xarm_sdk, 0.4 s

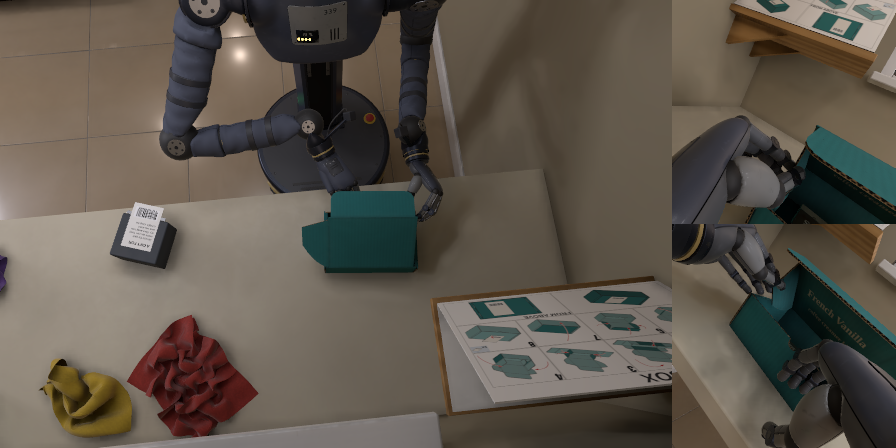R 419 47 38, 33 17 -93, 83 42 37, 48, tips 15 15 124, 21 78 126, 4 78 125, -13 78 122, -28 80 109. L 507 190 105, 82 -49 -31, -57 -75 -32, 0, tips 28 -44 122, 21 -58 127, 5 -51 124, -12 -52 120, -30 -52 109. Base. Camera 801 -30 1279, -24 2 -97, 10 100 0
right.set_servo_cartesian([418.7, 47.1, 37.6, 158.2, -0.1, 116.9])
right.set_gripper_position(424)
right.move_thumb(14.9, 15.2, 124.2)
right.move_index(21.3, 78.4, 125.6)
right.move_middle(3.7, 77.8, 124.7)
right.move_ring(-12.7, 78.1, 121.6)
right.move_little(-27.9, 80.1, 108.7)
left.set_servo_cartesian([506.6, 189.9, 105.4, -133.6, -63.6, -80.6])
left.set_gripper_position(0)
left.move_thumb(28.2, -43.9, 122.4)
left.move_index(21.2, -58.4, 127.2)
left.move_middle(5.1, -50.6, 123.9)
left.move_ring(-12.3, -52.4, 120.3)
left.move_little(-29.8, -51.6, 109.4)
base.move(0.0, 0.0, 0.0)

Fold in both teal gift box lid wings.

right.set_servo_cartesian([439.0, 42.7, 37.9, 158.2, -0.2, 116.9])
right.set_gripper_position(420)
right.move_thumb(15.0, 15.3, 124.2)
right.move_index(21.3, 78.1, 124.8)
right.move_middle(3.7, 77.9, 124.7)
right.move_ring(-12.8, 78.7, 121.7)
right.move_little(-29.2, 81.7, 108.6)
left.set_servo_cartesian([506.6, 189.7, 104.8, -134.2, -63.8, -80.3])
left.move_thumb(21.6, -61.1, 114.6)
left.move_index(20.2, -46.4, 123.2)
left.move_middle(5.2, -43.5, 119.9)
left.move_ring(-12.0, -51.6, 120.4)
left.move_little(-27.3, -49.5, 108.7)
